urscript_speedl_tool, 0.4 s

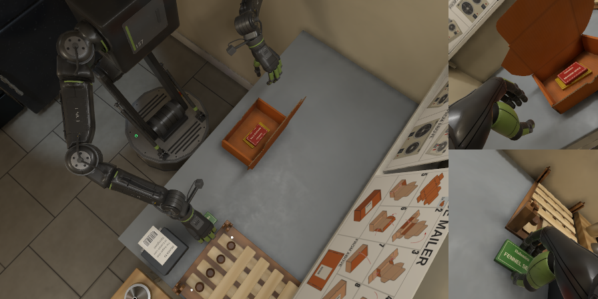R -42 1165 96, 0 100 0, 77 0 -63, 45, tips 16 17 124, 21 77 125, 4 77 125, -13 77 121, -28 74 110. L 182 1022 636, 9 99 -7, -74 11 66, 36, tips 15 -21 124, 21 -73 126, 4 -73 125, -12 -73 122, -28 -75 110. Base. Camera 1982, 3 95 32, 100 -3 0

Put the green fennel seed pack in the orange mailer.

speedl(in_tool([0.000, 0.000, -0.052, 0.00, 0.00, 0.00]), a=5) # right
rq_move(175) # right
set_thumb([0.000, 0.000, 0.000]) # right
set_index([0.000, 0.000, 0.000]) # right
set_middle([0.000, 0.000, 0.000]) # right
set_ring([0.000, 0.000, 0.000]) # right
set_little([0.000, 0.000, 0.000]) # right
speedl(in_tool([0.000, 0.000, 0.000, 0.00, 0.00, 0.00]), a=5) # left
rq_move(157) # left
set_thumb([0.000, 0.000, 0.000]) # left
set_index([0.000, 0.000, 0.000]) # left
set_middle([0.000, 0.000, 0.000]) # left
set_ring([0.000, 0.000, 0.000]) # left
set_little([0.000, 0.000, 0.000]) # left
set_base([0.000, 0.000, 0.000])
